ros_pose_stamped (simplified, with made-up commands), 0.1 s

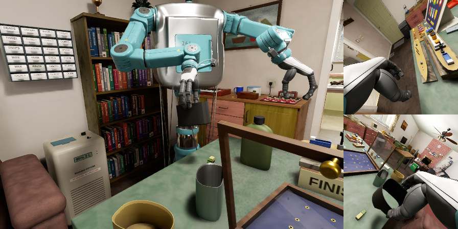R 466 -135 220, 22 5 -97, 75 -64 13, 67, tips 15 6 124, 20 88 126, 4 88 125. L 544 229 238, 0 -1 -100, -51 -86 1, 45, tips 15 -17 125, 22 -77 125, 4 -77 125. Base. Camera 1072 -356 350, -94 23 -25, 24 97 -3
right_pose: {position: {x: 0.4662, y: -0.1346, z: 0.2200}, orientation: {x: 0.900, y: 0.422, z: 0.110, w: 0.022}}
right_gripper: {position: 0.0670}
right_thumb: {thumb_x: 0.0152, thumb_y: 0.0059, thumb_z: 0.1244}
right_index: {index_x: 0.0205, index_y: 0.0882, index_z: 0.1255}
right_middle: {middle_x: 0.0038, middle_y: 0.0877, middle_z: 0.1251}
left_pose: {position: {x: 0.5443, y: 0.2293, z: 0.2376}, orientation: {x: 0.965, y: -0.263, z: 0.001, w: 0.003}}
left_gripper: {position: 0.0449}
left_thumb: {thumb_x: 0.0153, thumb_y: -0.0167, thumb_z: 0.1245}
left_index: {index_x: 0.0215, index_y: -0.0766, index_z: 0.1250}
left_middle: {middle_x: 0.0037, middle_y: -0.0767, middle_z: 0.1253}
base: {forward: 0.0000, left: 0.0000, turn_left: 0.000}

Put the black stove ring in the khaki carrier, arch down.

right_pose: {position: {x: 0.4660, y: -0.1349, z: 0.2205}, orientation: {x: 0.900, y: 0.422, z: 0.111, w: 0.022}}
right_gripper: {position: 0.0523}
right_thumb: {thumb_x: 0.0153, thumb_y: 0.0224, thumb_z: 0.1234}
right_index: {index_x: 0.0205, index_y: 0.0816, index_z: 0.1255}
right_middle: {middle_x: 0.0048, middle_y: 0.0791, middle_z: 0.1243}
left_pose: {position: {x: 0.5443, y: 0.2290, z: 0.2377}, orientation: {x: 0.965, y: -0.263, z: 0.000, w: 0.003}}
left_gripper: {position: 0.0444}
left_thumb: {thumb_x: 0.0160, thumb_y: -0.0166, thumb_z: 0.1245}
left_middle: {middle_x: 0.0037, middle_y: -0.0765, middle_z: 0.1250}
base: {forward: 0.0080, left: -0.0497, turn_left: 0.120}
